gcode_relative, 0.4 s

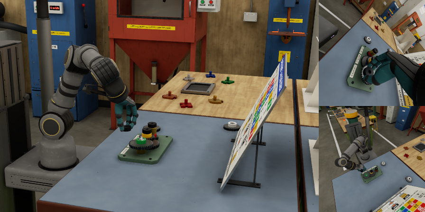R 383 -160 104, 1 -2 -100, 31 95 -1, 23, tips 13 22 104, 20 57 106, 5 58 105. Base. Camera 818 -1370 558, -25 92 -29, 96 27 1

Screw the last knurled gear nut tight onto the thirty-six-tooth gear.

G91 G1 X27.0 Y14.1 Z-12.4 A0.0 B-0.3 C10.6 S8.4
